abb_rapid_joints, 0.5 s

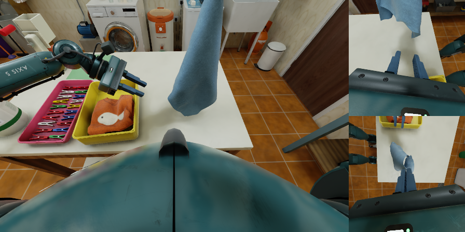R joints 127 33 -88 81 -58 96 -54, 462 -107 1317, 14 30 -94, 92 32 23, 2. L joints 72 59 -78 107 -57 54 -71, 443 115 1037, 2 -80 -60, -97 13 -20, 31. Torso joints 440. Base. Head 0 55. Camera 101 0 1357, 57 0 -82, 0 -100 0
T_ROB_R: MoveAbsJ [126.5,32.7,-87.8,80.9,-57.6,96.3,-54.3], vmax, fine, tool0;
T_ROB_R: g_MoveTo 1.6;
T_ROB_L: MoveAbsJ [72.3,59.2,-77.5,106.8,-57.5,53.6,-71.4], vmax, fine, tool0;
T_ROB_L: g_MoveTo 31.3;
Set_torso [439.7];
Set_base [0.0,0.0,0.0];
Set_head [-0.1,55.0];

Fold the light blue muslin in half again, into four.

T_ROB_R: MoveAbsJ [128.1,31.6,-86.8,77.4,-56.6,97.4,-52.0], vmax, fine, tool0;
T_ROB_R: g_MoveTo 0.0;
T_ROB_L: MoveAbsJ [70.4,60.4,-76.5,106.0,-54.1,53.3,-73.0], vmax, fine, tool0;
Set_base [0.0,-0.2,0.0];
Set_head [-0.2,55.0];
